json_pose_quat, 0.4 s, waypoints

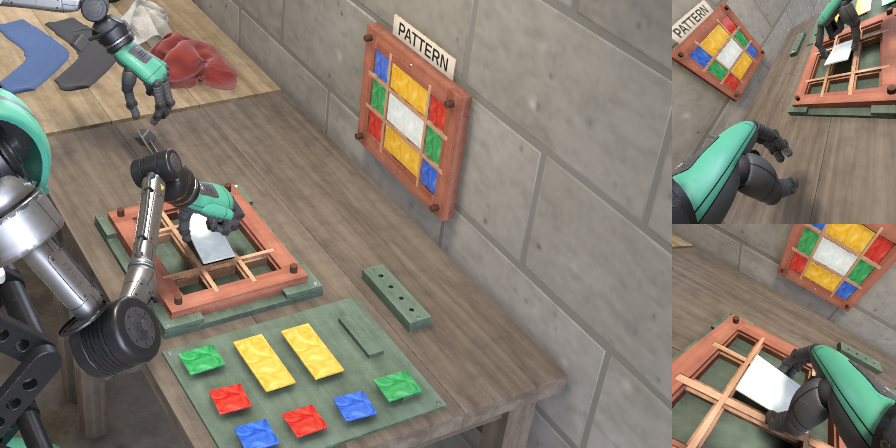R 439 -6 58, 2 22 -98, 100 0 2, 54, tips 15 12 125, 24 81 126, 6 81 125, -10 42 59, -22 41 54. L 453 323 116, 0 0 -100, -70 71 0, 26, tips 15 -26 125, 24 -67 126, 7 -67 125, -10 -40 66, -22 -39 59. Base. Camera -173 -1449 1159, 43 71 -57, 88 -48 7
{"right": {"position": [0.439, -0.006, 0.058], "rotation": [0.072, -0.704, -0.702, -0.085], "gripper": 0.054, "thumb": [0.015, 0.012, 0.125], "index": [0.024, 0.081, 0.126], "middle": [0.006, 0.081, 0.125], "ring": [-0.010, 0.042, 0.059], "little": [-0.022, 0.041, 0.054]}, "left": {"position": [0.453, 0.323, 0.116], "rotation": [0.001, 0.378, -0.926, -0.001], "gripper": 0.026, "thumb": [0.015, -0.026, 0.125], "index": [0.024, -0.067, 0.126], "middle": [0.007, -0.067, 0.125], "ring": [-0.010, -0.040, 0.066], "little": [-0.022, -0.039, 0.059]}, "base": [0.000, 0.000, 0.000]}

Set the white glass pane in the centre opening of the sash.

{"right": {"position": [0.438, -0.003, 0.056], "rotation": [0.069, -0.702, -0.705, -0.075], "gripper": 0.040, "thumb": [0.016, 0.018, 0.124], "index": [0.024, 0.078, 0.125], "middle": [0.006, 0.078, 0.125]}, "left": {"thumb": [0.014, -0.026, 0.125], "index": [0.024, -0.068, 0.126], "ring": [-0.010, -0.041, 0.065], "little": [-0.022, -0.040, 0.059]}}
